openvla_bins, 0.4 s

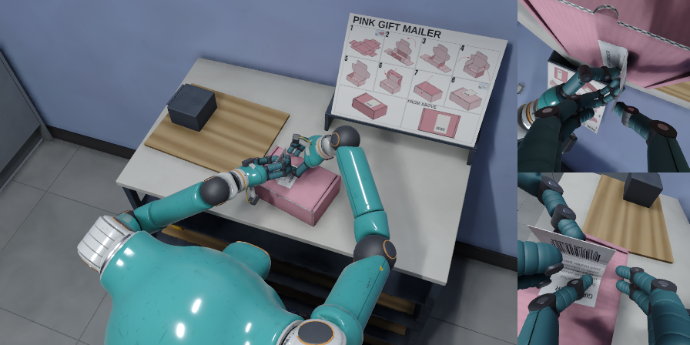R 96 -36 1497, -50 19 84, 24 -91 35, 32, tips 0 -24 145, 12 25 147, -12 25 147. L 59 -32 1431, 71 -33 62, -70 -20 69, 26, tips 0 23 145, 12 -21 147, -12 -21 146. Base. Camera 2129, -8 -60 -80

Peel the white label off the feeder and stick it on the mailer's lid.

128 128 128 128 128 128 78 128 126 129 128 128 128 128 128 128 125 129 128 133 161 173 50 128 127 128 128 128 128 128 128 128 128 128 128
